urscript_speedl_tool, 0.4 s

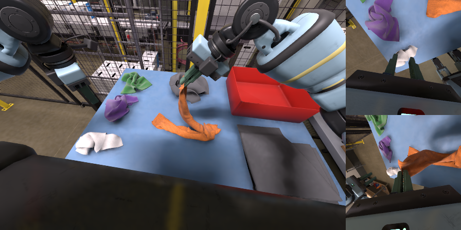R 39 243 308, -57 82 8, 81 58 -11, 4. L -272 277 274, 1 100 0, 66 -1 -75, 31. Base. Head 8 54. Camera 500, 0 81 58, 100 0 0

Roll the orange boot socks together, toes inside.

speedl(in_tool([0.009, 0.021, -0.167, 0.38, 0.00, 0.01]), a=5) # right
rq_move(254) # right
speedl(in_tool([0.000, 0.000, 0.000, 0.00, 0.00, 0.00]), a=5) # left
rq_move(182) # left
set_base([0.000, 0.000, 0.000])
set_head([0.00, 0.00])
